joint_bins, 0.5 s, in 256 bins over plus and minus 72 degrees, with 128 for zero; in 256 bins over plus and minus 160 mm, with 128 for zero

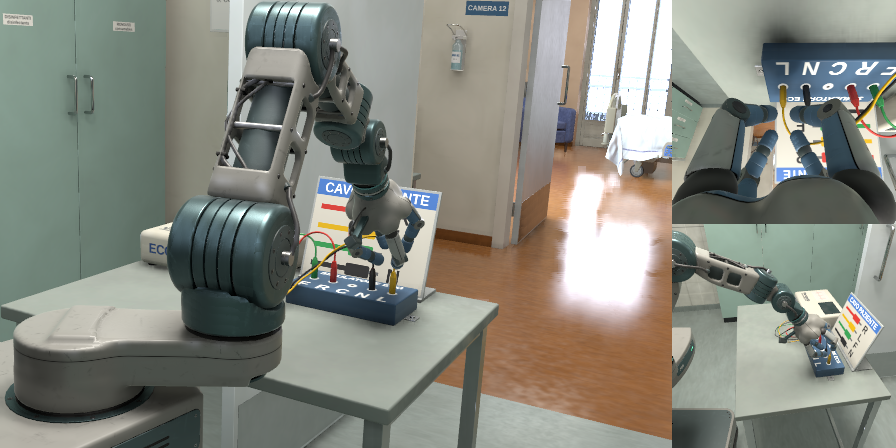R joints 49 -66 25 101 4 16 -40, 706 7 923, 60 10 -79, 44 78 43, 32, tips 0 -25 157, 24 0 157, 0 26 157, -25 0 157. Torso joints 537. Camera -436 -691 1270, 79 57 -22, 59 -80 5

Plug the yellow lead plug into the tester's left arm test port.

132 119 94 139 132 146 128 64 128 123 128 133 128 128 128 131 128 124 128 128 128
